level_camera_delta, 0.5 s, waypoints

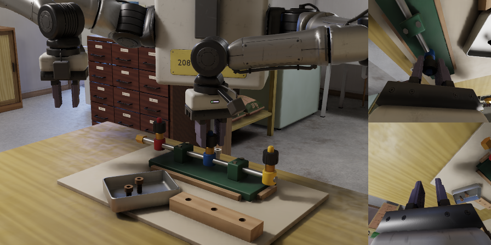R -258 262 1018, 0 100 0, 100 0 8, 26. L 54 322 936, 0 100 0, -97 0 -25, 27. Base. Camera 417, 0 29 96, 100 0 0

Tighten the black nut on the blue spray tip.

R500500500 L501500500500619500495 B500500500
